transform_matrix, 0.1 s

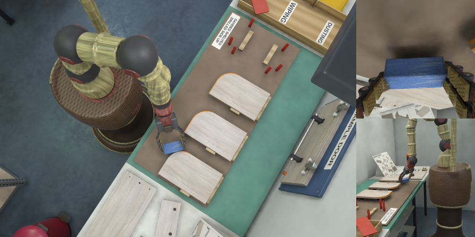R 447 -68 67, 44 -46 -77, 72 69 -1, 89. Base. Camera 534 -159 1417, -9 16 -98, 87 49 0
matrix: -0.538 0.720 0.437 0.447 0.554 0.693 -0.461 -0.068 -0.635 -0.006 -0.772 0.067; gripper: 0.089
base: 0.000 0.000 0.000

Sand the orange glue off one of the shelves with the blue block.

matrix: -0.426 0.833 0.354 0.479 0.637 0.554 -0.537 -0.045 -0.643 -0.003 -0.766 0.066; gripper: 0.075
